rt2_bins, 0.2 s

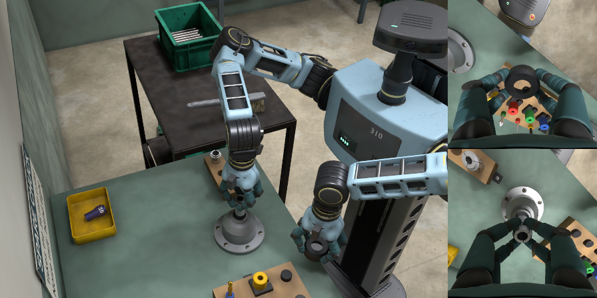R 455 -70 144, 0 0 -100, -40 92 0, 3, tips 19 -9 129, 19 10 130, -19 10 129, -19 -9 130. L 391 136 136, 0 0 -100, -40 92 0, 37, tips 19 26 130, 19 -27 131, -19 -26 131, -19 26 131. Base. Camera 898 502 1025, -41 -59 -70, -82 57 0

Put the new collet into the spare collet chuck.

0 128 128 114 128 128 128 255 128 128 128 128 128 128 128 128 128 128 128 128 128 128 128 128 128 128 206 128 128 128 128 128 128 128 128 128 128 128 128 128 128 128
